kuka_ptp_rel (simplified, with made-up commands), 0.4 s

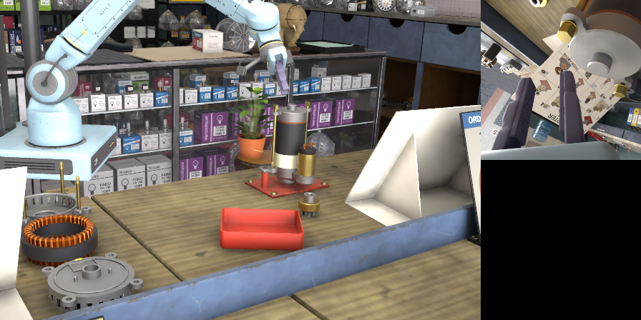R joints 0 36 -4 84 -49 52 2, 687 -110 263, 31 -46 -83, 1 88 -48, 26. Torso joints 583. Base. Camera 615 -1600 527, -2 96 -29, 100 3 3

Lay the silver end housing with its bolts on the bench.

PTP_REL {A1 -2.57, A2 -0.18, A3 -0.55, A4 3.57, A5 -13.50, A6 -2.77, A7 -24.46}
